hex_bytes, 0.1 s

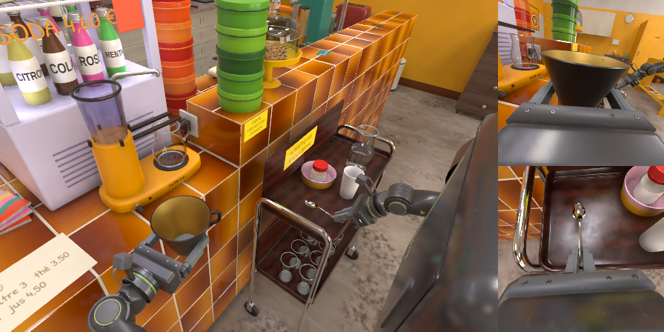R 310 692 624, -52 77 38, 58 -1 81, 8. L -122 531 417, 46 -4 89, 89 -6 -46, 93. Camera 1472, 3 62 78, 100 -4 0

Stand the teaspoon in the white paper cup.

8A187978481B7A5741FFF8008008008008008003BD
